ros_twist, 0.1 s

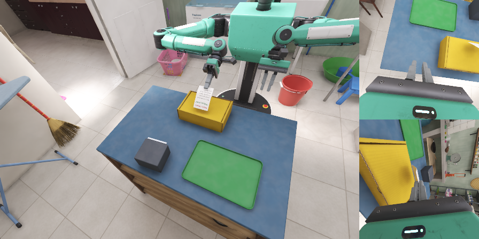R 615 -120 978, 87 1 -48, 48 0 87, 0. L 555 134 992, 53 0 -85, -1 -100 0, 16. Base. Camera 1209 113 1508, -52 -38 -77, -46 88 -12

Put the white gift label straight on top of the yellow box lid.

right_twist: {linear: {x: 0.000, y: 0.000, z: 0.000}, angular: {x: 0.00, y: 0.00, z: 0.00}}
right_gripper: {position: 0.004}
left_twist: {linear: {x: 0.000, y: 0.000, z: 0.000}, angular: {x: 0.00, y: 0.00, z: 0.00}}
left_gripper: {position: 0.016}
cmd_vel: {linear: {x: 0.000, y: 0.000}, angular: {z: 0.00}}
